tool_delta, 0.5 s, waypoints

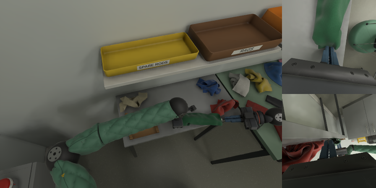R 470 727 272, -87 47 12, -13 1 -99, 4. L 174 730 259, 14 99 3, 4 3 -100, 4. Base. Camera 748, -2 85 52, 100 3 0

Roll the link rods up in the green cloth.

R501500502500500500503 L500500503500500500503 B500500500
